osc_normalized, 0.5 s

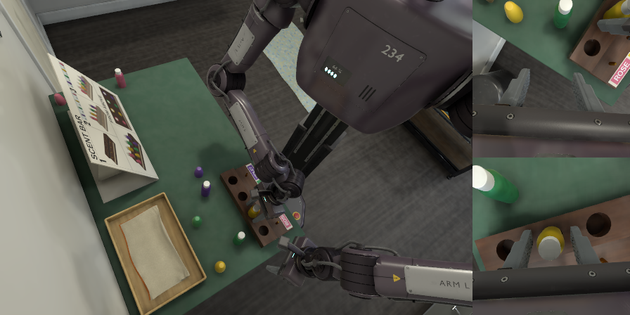R 311 14 60, 30 -16 -94, -48 -88 0, 50. L 400 153 142, 6 -34 -94, -98 -18 0, 56. Base. Camera 639 52 909, -45 -22 -87, -66 74 15

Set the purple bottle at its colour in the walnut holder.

[-0.103, 0.038, 0.322, 0.000, 0.000, 0.000, 0.09, -0.001, -0.111, -0.005, 0.000, 0.000, 0.000, -0.02, 0.000, 0.000, 0.000]
